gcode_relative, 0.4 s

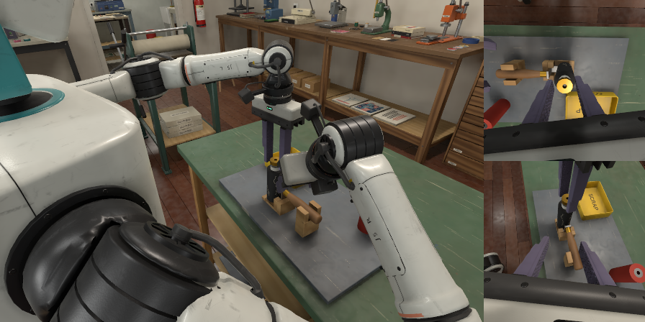R 452 -136 171, 41 51 -75, 78 -62 0, 60. L 531 -29 149, 0 0 -100, 17 99 0, 42. Base. Camera 15 -374 550, 62 56 -54, 65 -76 -4

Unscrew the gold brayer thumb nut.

T2 G91 G1 X0.3 Y0.5 Z-0.1 A0.0 B0.1 C-0.4 S0.2
